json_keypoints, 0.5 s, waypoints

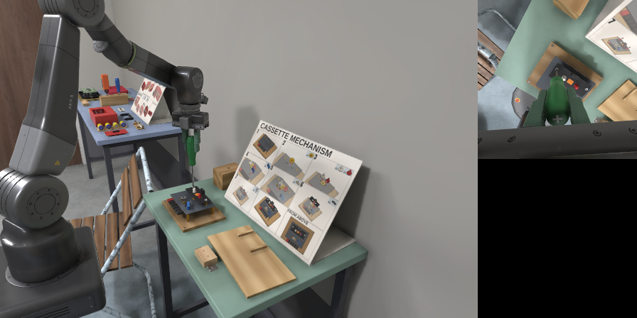R 511 196 213, 0 -1 -100, 67 -74 1, 27. Camera 165 -759 607, 44 80 -40, 88 -47 2
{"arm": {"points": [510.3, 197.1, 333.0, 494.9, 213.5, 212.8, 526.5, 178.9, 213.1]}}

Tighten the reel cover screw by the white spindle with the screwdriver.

{"arm": {"points": [508.7, 197.1, 339.9, 496.1, 206.9, 219.7, 524.6, 185.3, 220.2]}}
